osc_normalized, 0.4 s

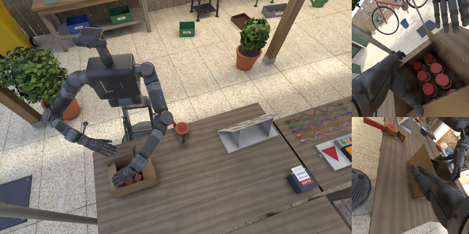R 368 -143 148, 1 3 -100, 30 95 3, 30, tips 55 104 74, 27 143 97, 4 153 101, -18 145 97, -40 120 88. L 577 43 174, 0 0 -100, -22 98 0, 96, tips 15 36 106, 21 -130 107, 4 -130 108, -13 -131 104, -31 -125 83. Base. Camera 905 351 1281, -54 1 -84, 10 99 -5

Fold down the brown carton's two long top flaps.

[0.000, 0.000, 0.000, 0.000, 0.000, 0.000, 0.38, 0.000, 0.000, 0.000, 0.000, 0.000, 0.000, 0.000, 0.000, 0.000, 0.000, 0.000, 0.000, 0.000, 0.000, 0.000, -0.001, -0.002, -0.364, 0.000, 0.000, 0.000, -1.00, 0.000, 0.000, 0.000, 0.000, 0.000, 0.000, 0.000, 0.000, 0.000, 0.000, 0.000, 0.000, 0.000, 0.000, 0.000, 0.000, 0.000, 0.000]
